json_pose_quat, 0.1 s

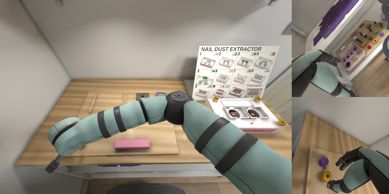R 333 276 862, 0 -1 -100, 62 79 -1, 35, tips 13 15 105, 20 63 105, 5 63 106. L 70 332 469, 0 0 -100, -100 0 0, 81, tips 13 10 103, 18 -89 104, 3 -89 105. Base. Head 0 38. Camera 173 3 1313, 66 0 -75, 0 -100 0
{"right": {"position": [0.333, 0.276, 0.862], "rotation": [0.000, -0.327, -0.945, 0.003], "gripper": 0.035, "thumb": [0.013, 0.015, 0.105], "index": [0.020, 0.063, 0.105], "middle": [0.005, 0.063, 0.106]}, "left": {"position": [0.070, 0.332, 0.469], "rotation": [0.001, 0.707, -0.707, -0.001], "gripper": 0.081, "thumb": [0.013, 0.010, 0.103], "index": [0.018, -0.089, 0.104], "middle": [0.003, -0.089, 0.105]}, "base": [0.000, 0.000, 0.000], "head": [0.000, 0.662]}

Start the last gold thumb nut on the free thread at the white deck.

{"right": {"position": [0.332, 0.279, 0.862], "rotation": [0.002, -0.325, -0.946, 0.002]}, "left": {"rotation": [0.000, 0.707, -0.707, -0.002]}}
